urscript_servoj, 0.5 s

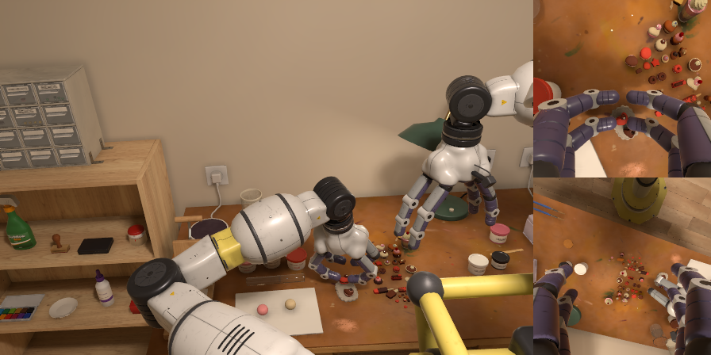R joints 129 14 -104 97 -54 84 146, 571 0 269, 0 0 -100, -33 94 0, 202, tips 29 -117 235, 29 116 235, -29 116 235, -29 -116 235. L joints 77 47 -71 118 -103 88 -43, 667 231 33, 23 -16 -96, -37 -93 7, 11, tips 30 19 209, 29 -18 208, -29 -23 211, -29 22 211. Torso joints 466. Camera -336 431 958, 87 2 -50, -1 -100 -6
servoj([2.2474, 0.2509, -1.8189, 1.6858, -0.9352, 1.4577, 2.5511]) # right
rq_move(0) # right
set_thumb([0.029, -0.117, 0.235]) # right
set_index([0.029, 0.116, 0.235]) # right
set_middle([-0.029, 0.116, 0.235]) # right
set_ring([-0.029, -0.116, 0.235]) # right
servoj([1.3510, 0.8173, -1.2445, 2.0548, -1.7968, 1.5400, -0.7485]) # left
rq_move(240) # left
set_thumb([0.030, 0.019, 0.209]) # left
set_index([0.029, -0.018, 0.208]) # left
set_middle([-0.029, -0.023, 0.211]) # left
set_ring([-0.029, 0.022, 0.211]) # left
set_torso([0.466])

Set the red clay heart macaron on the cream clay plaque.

servoj([1.3353, 0.8188, -1.2522, 2.0557, -1.8143, 1.5269, -0.7499]) # left
rq_move(241) # left
set_thumb([0.030, 0.020, 0.209]) # left
set_middle([-0.029, -0.017, 0.208]) # left
set_ring([-0.029, 0.017, 0.208]) # left
